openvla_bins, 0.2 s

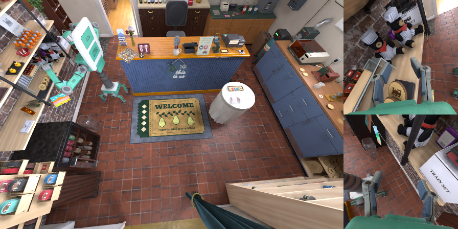R -1603 -1162 1855, -44 84 33, -82 -52 23, 81. L -1680 -696 1596, -57 -51 64, 81 -24 53, 47. Base. Camera 1932, 3 -43 -90

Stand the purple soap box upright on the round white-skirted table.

128 128 128 128 128 128 178 128 128 128 128 128 128 104 144 85 128
